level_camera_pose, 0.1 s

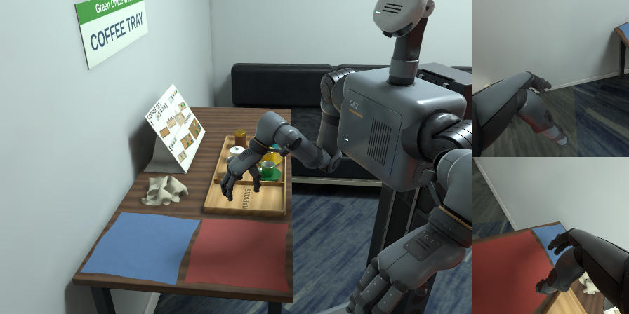R 9 664 970, 1 100 0, -93 1 -36, 74, tips 16 1 124, 28 92 125, 6 92 125, -13 40 67. L 225 477 399, 0 100 0, 93 0 36, 96, tips 17 13 122, 29 -106 123, 6 -107 125, -18 -107 121. Base. Camera 868, -1 49 87, 100 2 0
R502666492501600500407501464074t500500500i500500500m500500500r500500500 L556619350500600500593500536096t500500500i500500500m500500500r500500500 B500500500

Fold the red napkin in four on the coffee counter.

Ri500499500 B500500430
